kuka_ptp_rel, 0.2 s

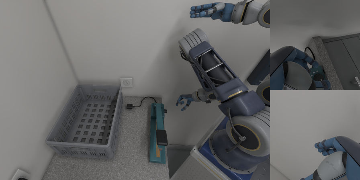R joints 2 -32 17 141 6 -9 93, 554 4 614, 67 73 -15, 72 -68 -10, 81, tips 13 -10 103, 18 89 104, 3 90 105, -11 90 102. L joints -17 67 37 131 -112 82 121, 507 -31 66, 4 61 -79, -97 20 10, 21, tips 12 -16 104, 13 -62 105, 6 -36 62, -8 -34 55. Torso joints 759. Camera 287 536 753, 54 -46 -70, -65 -76 -1

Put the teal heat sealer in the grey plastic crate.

L: PTP_REL {A1 5.43, A2 -1.56, A3 4.14, A4 0.22, A5 3.56, A6 -4.32, A7 3.12}
L: GRIP(20.3)
